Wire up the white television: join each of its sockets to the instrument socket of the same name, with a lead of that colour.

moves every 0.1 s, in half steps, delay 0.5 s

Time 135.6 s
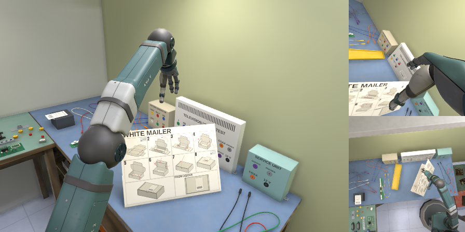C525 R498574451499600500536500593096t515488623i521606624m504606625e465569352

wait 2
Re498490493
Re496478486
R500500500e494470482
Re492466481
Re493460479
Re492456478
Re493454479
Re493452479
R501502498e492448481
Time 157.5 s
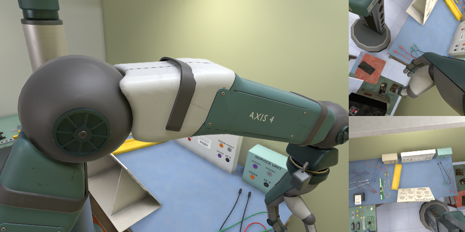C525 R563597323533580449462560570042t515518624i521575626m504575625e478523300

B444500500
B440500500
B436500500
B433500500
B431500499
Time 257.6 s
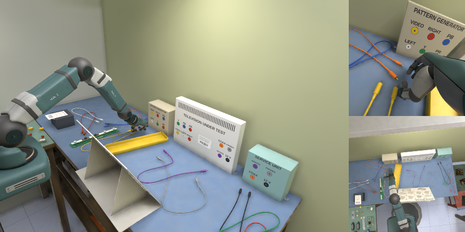C525 R453675556481593532587500549012t517528606i518566607m506544574e408560475

R486510540487478490500
R488514531491482493500
R492518519494488495500
R497520508
R499516502
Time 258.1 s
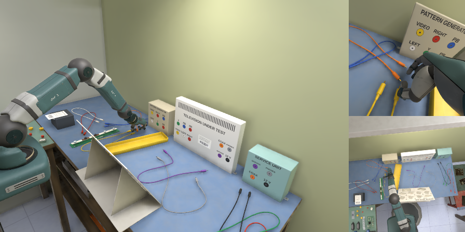C525 R451676560482595526582500557012t517528606i518566607m506544574e407563478

R500510500
hold
hold
R500502500
hold
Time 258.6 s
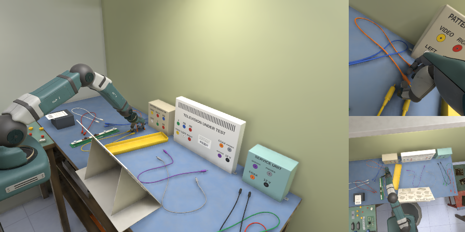C525 R449681566484597518575500566012t517528606i518566607m506544574e407569481

hold
R506502502t500505500i500495500
R512502504500502500500
R516502505
R516502505i501495500
hold
Rt500498500i501495500
Rt500496500i500495500
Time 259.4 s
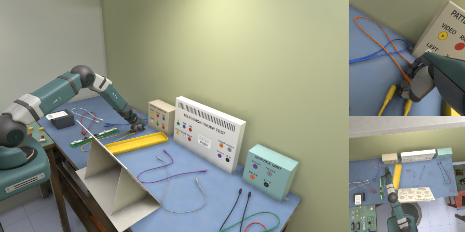C525 R450681566484597518575500566009t517530606i518564607m506544574e407570481

Rt500501500i500499500
Rt500505499i500497498m500500497
Rt501509497i501495496
Ri501494496m500500497
Rt500507497i501493496m500500497
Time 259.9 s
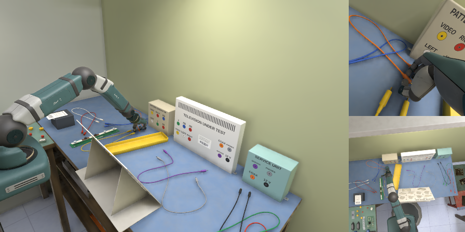C525 R452682567484597518576500566004t518532606i519557608m506544574e408571481

Ri501493497m500500497
R495492493t500504499i501495498m500500497
R490484484t501501500i501497499m500500497
R491474473500502500500m500500497
R499466463500504500500m500500497
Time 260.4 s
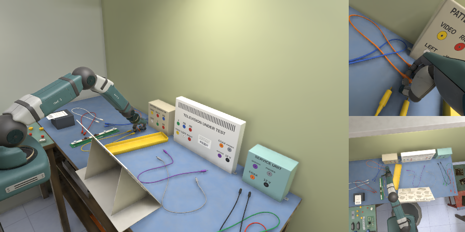C525 R452682567484597518576500566000t518535605i519556606m506544571e408571481

R511460450500506500500m500500497
R524456440500508500500
R535460433500512500500
R545464431499514502500t500503499m500501499
R553472430499514502500t500502499
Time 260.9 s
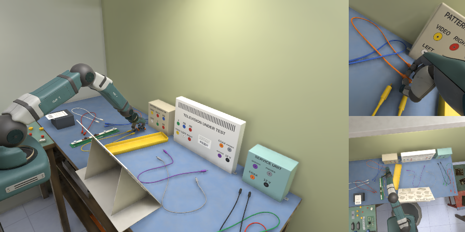C525 R451678563484597518576500565000t518535606i519556607m507544566e407563478

R559480429500516500500
R564486428500516500500i500497499
R568486426499516502500
R568486426499518502500t501503499i500496499
R565486427500518500500
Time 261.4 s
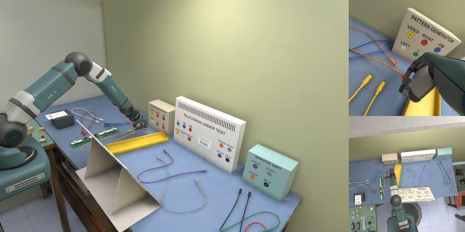C525 R460667546486597520582500557001t518535606i519556607m507544563e410551468

R560476433498514499500
R554462441498512499500
R543440455500510500500t501505498i501495498
R530422468500508500500
R523410475500506500500
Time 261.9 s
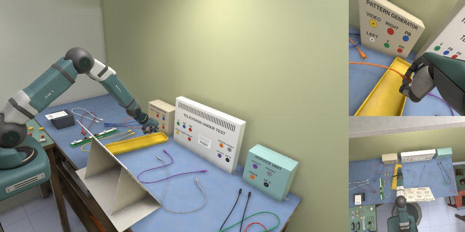C525 R477663526489597522591500542001t517535606i519555608m507545563e416547458

R520406478500504500500i501495497
R520406481500504500500
R520406481500504500500t501506498
R519406479500504500500
R519406479500506500500
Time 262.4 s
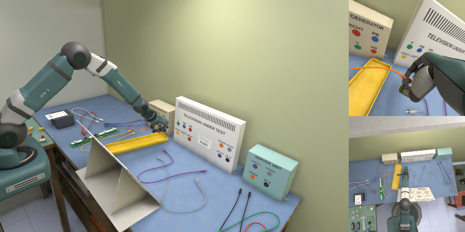C525 R488648514492597523594500533000t517535606i519555608m507545563e413538448

R516412482
R514426486499504502500
R510454490
hold
hold
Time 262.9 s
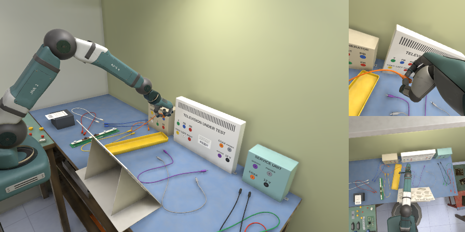C525 R494622509494597523596499529000t517535606i519555608m507545563e406529440

R500500500
hold
R500500500
hold
R499498502
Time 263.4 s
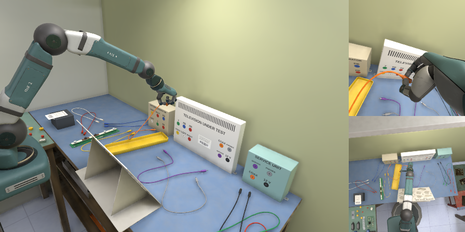C525 R496608506493597523596500526000t517535606i519555608m507545563e404527437

R494476511498494499500
R487446523495488496500
R478422534494484498500
R473408540492482497500
R472404542492480497500
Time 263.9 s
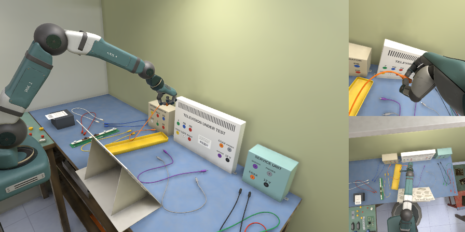C525 R496608506493597523596500527000t517535606i519555608m507545563e404527437

R472402542492480497500
R472404542492480497500
R472404545492480497500
R474406543494480495500
R473408540495482493500
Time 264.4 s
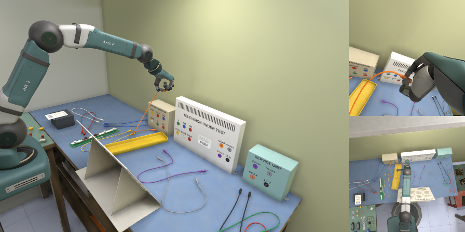C525 R491588514494598516591499541000t517535606i519555608m507545563e399525438

R474408533499484492500
R476412527501486488500
R480416522505486484500
R481416521508488483500
R482416519508490483500
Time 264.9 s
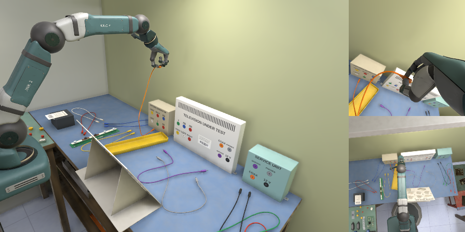C525 R484561525496600509582498557000t517535606i519555608m507545563e400527443

R484418518508490483500
R486420514509490482500
R490424510509492482500t502506497
R500430497512498481500t502507497i501494497
R513438487515502484500
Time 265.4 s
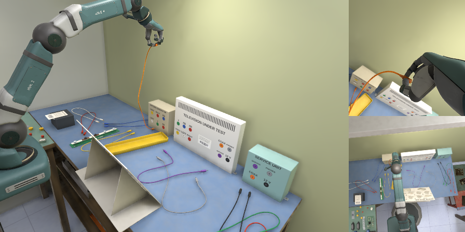C525 R479538531509599513573485566000t517535606i519555608m507545563e399527445

R519440479516504482500
R520444478516506482500
R525452471515508484500
R534464463513508487500
R543480452509512492500
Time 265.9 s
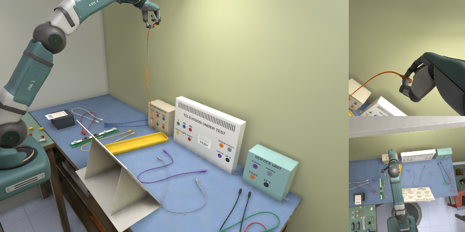C525 R479518532524594524566466567000t518535606i519555608m507545563e398527445

R553492443505514494500
R558500436504514495500
R559504435502516497500
R558504433502516497500t502508496i501492495
R559502432501516496500t502509496
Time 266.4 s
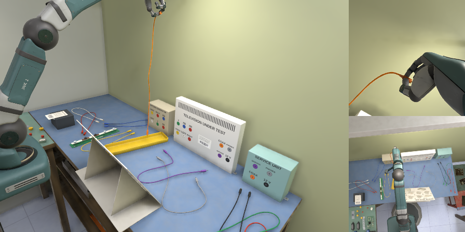C525 R488506524538587533566450557000t518535606i519555608m507545563e395523438

R559502432501514496500
R560504433502516497500
R559504432502516497500i502491495
R559504432500514497500
R556504435500514497500
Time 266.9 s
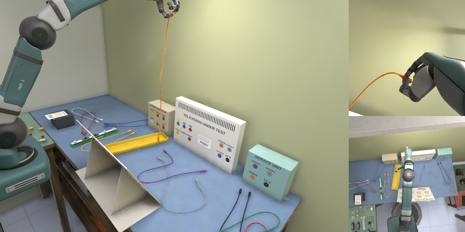C525 R503506506545584529571446546000t518535606i519555608m507545563e397522433

R557506438501514496500
R551508441501512496500
R548510446501512498500
R546512452500510500500t502508496i501492495m500500499
R543514455500510500500t502505497i500495496
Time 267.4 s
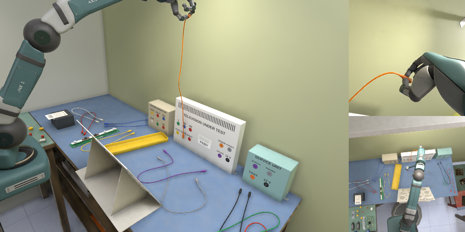C525 R519508488551583524575444535000t518536606i519555609m507545563e403524430

R540514455500508500500t502504498i500496497
R538512459500508497500m500500501
R536510464501508496500
R532506466501506496500
R526502470502506494500
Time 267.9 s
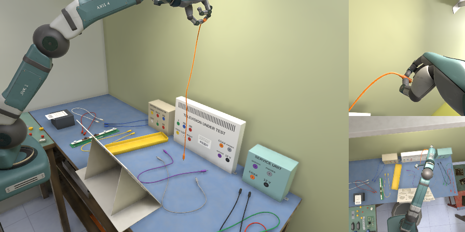C525 R532511475554582519577443527000t518535606i519555608m507545562e410528428

R524500473502506491500
R521498476502504491500
R519500479501504493500
R513500487501502496500
hold
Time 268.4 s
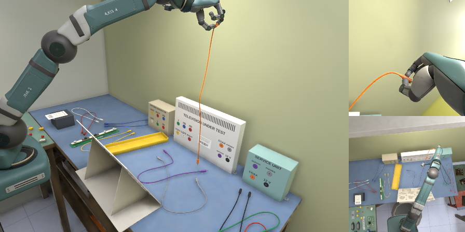C525 R541513465558580516577440521000t518535606i519555608m507545563e415531426

hold
hold
hold
hold
hold
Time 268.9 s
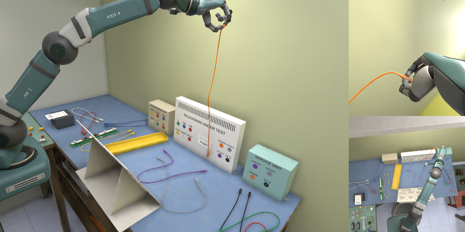C525 R546513461562577515574436518000t518535606i519555608m507545563e416531425

hold
hold
hold
hold
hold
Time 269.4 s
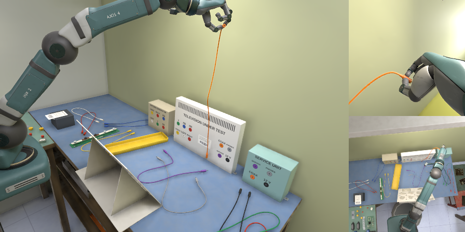C525 R546513461563577515574436518000t518535606i519555608m507545563e416531425

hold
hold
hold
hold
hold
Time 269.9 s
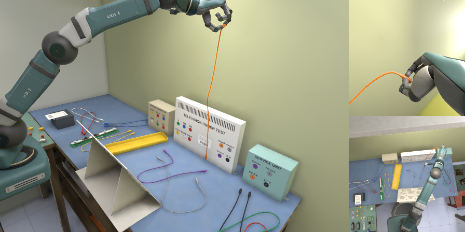C525 R546513461563577515574436518000t518535606i519555608m507545563e416531425

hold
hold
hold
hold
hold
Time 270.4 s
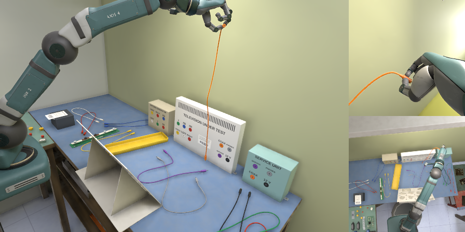C525 R546513461562577515574436518000t518535606i519555608m507545563e416531425

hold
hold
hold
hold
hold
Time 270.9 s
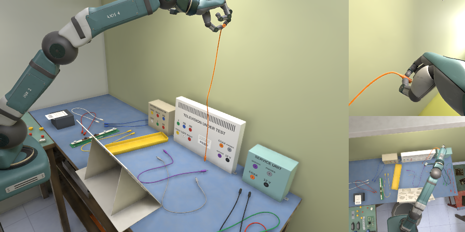C525 R546513461563577515574436518000t518535606i519555608m507545563e416531425

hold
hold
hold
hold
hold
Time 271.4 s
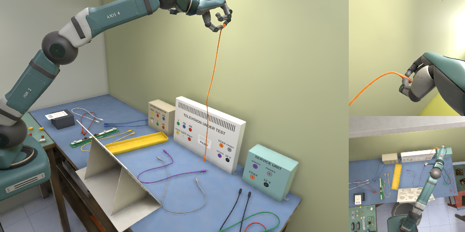C525 R546513461562577515574436518000t518535606i519555608m507545563e416531425

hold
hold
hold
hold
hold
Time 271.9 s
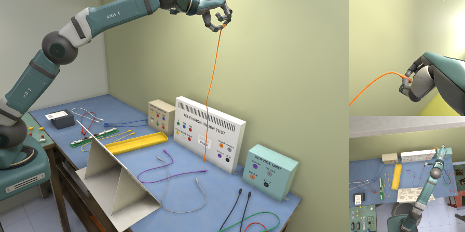C525 R546513461562577515574436518000t518535606i519555608m507545563e416531425

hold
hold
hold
Rt500504498
hold
